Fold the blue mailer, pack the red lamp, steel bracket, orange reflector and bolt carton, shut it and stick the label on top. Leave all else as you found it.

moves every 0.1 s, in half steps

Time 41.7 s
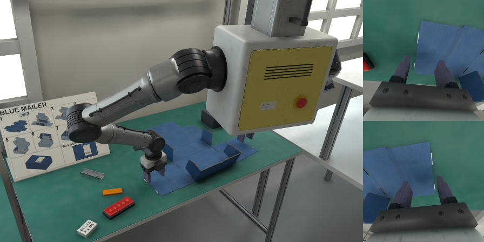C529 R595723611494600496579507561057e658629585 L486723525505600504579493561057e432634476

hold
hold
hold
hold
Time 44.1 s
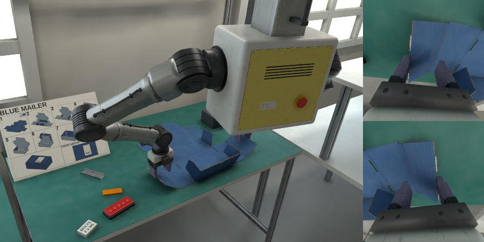C529 R590719606496600497579505561058e657629586 L492719530504600503579495561058e434636482

R460472471 L538470530
R457476467 L541474531
R454482466 L543482533
R456490465 L542490533
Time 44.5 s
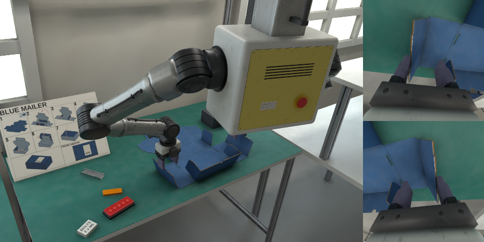C529 R583713600496600496579505561057e656628587 L500713536505600504579494561056e436638487

R457498467 L538500530e519516534
R462504472497498505500 L533504527
R473508481 L522508518
R489510493495498506500 L506508506503500497500
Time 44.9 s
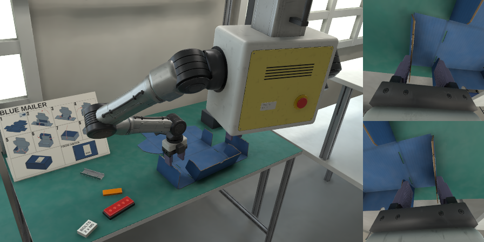C529 R577712596495600496579507561056e652630587 L506712541505600504579493561055e440641493

R511504509490498514500 L483504486510500486500
R533502525482498524500 L462500470518500476500
R543506533476498530500 L450504461522502470500
R546502534474500531500 L453508462525502467500
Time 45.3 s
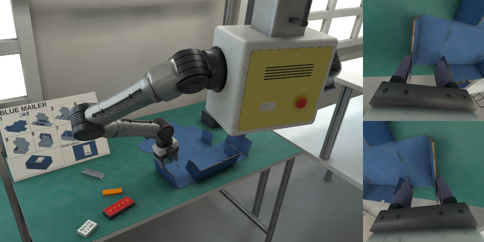C529 R583713601478596482576528559056e659628585 L498712535521596516576473559056e433635481

R547500536476500530500 L457506467525500467500
R543498533478500530495 L462502470524500470495
R533500525481500527500 L467502475521500473500
R525506520482500524490e505510490 L473506479518500476490
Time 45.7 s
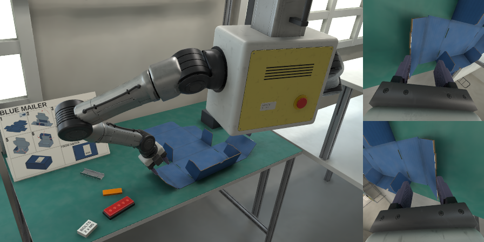C529 R592713607460586468568551552056e665628581 L491713529541586531568449553049e427626467

R522510516484500522500 L476508482516500478500
R520508517486500521487 L480508483517500480494e488472502
R519508513487500519500 L483508484515500481500e487470519
R516508512488500516500 L486506490512500484500e487470540
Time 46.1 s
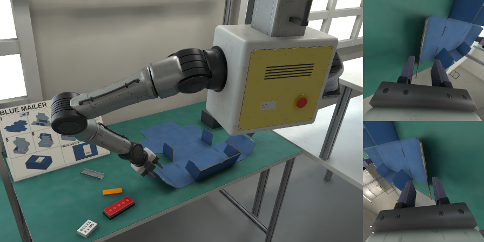C529 R596715610448575460559566546040e664632579 L487715525553575540559434546039e424620466

R514506510490500514500 L485506492511498488500e486468557
R508504506494500508500 L486502496e491476545
R502502501 L493502498501500498500e497492518
L501502496
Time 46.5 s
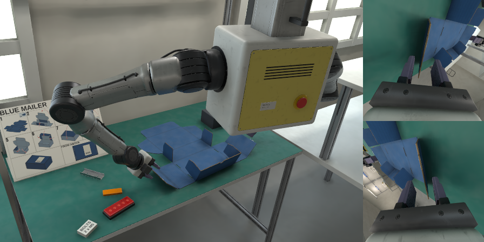C529 R597715611444571457556571543040e663634579 L485715524556571543556430543039e422616474

hold
R501500502
R498502501500500500485 L502502501500500500485
R484522488498500501500 L516522512503500497500
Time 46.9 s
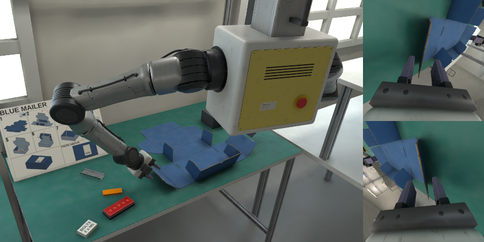C529 R597716611444571457556571543040e663634579 L485716525556571544556429543039e423616474

R469544474498500501472 L530546524505500494472
R461552468499500502500 L540552529505500494500
R464546471500500500474 L538546528501500498473
R475530480500500500500 L524530518
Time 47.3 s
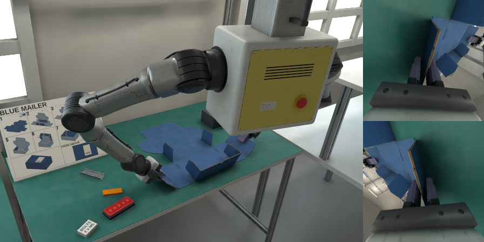C529 R589726605444570456555572543012e656641577 L493726531558568545554427542012e428627481

L509512508
hold
R500500500500500500493 L498500501500500500495
hold
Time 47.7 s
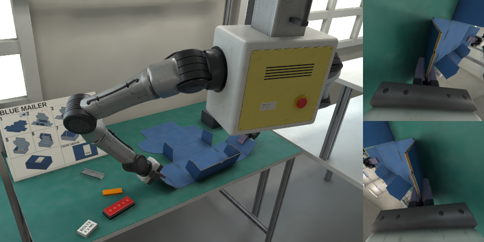C529 R589726605443570456555572543003e655642577 L494726531558568545554427542003e429628481

hold
hold
L502500499
R498494501505500494500 L509496501497500505500
R498490499507500489500 L509490503493500511500
